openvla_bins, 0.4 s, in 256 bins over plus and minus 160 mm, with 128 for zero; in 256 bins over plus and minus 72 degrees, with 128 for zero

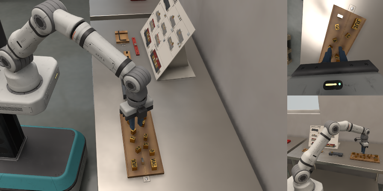R -28 107 1137, -4 71 70, 84 -36 41, 23. Base. Camera 955, 3 -72 -70

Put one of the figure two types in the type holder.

136 166 97 128 123 123 53 128 128 128
